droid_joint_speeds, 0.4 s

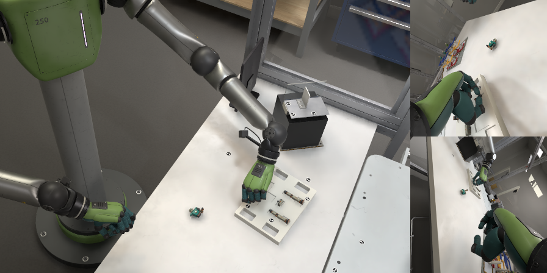R joints 62 44 -81 91 77 -24 -39, 626 -109 99, 47 9 -88, 25 94 23, 7, tips 18 31 107, 18 63 107, 6 43 74, -10 40 66, -22 39 60. L joints 53 28 -36 39 84 -64 -91, 704 302 26, 25 2 -97, -30 95 -6, 0, tips 17 -36 106, 19 -56 108, 6 -45 64, -10 -42 57, -22 -41 52. Camera 1221 -334 1241, -51 41 -76, 57 82 6

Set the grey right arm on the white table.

[0.00, 0.00, 0.00, 0.00, 0.00, 0.00, 0.00, 0.92, 0.000, 0.000, 0.000, 0.000, 0.000, 0.000, 0.000, 0.000, 0.000, 0.000, 0.000, 0.000, 0.000, 0.000, 0.000, -0.02, 0.12, -0.17, 0.55, -0.04, -0.01, 0.49, 1.00, 0.000, 0.000, 0.000, 0.000, 0.000, 0.000, 0.000, 0.001, 0.004, 0.001, -0.001, 0.006, 0.002, 0.002, 0.003]
